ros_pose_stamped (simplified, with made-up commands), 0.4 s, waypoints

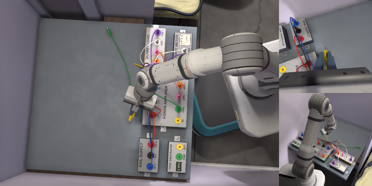R 564 -5 128, 37 41 -83, 80 -59 7, 11. Base. Camera 551 51 1427, -2 -9 -100, -96 27 -1
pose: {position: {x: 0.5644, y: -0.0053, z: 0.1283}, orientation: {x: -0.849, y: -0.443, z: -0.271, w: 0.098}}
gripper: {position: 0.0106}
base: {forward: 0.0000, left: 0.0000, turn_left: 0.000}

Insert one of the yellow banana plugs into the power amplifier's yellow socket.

pose: {position: {x: 0.5148, y: 0.0486, z: 0.1982}, orientation: {x: -0.781, y: -0.551, z: -0.280, w: -0.091}}
gripper: {position: 0.0000}
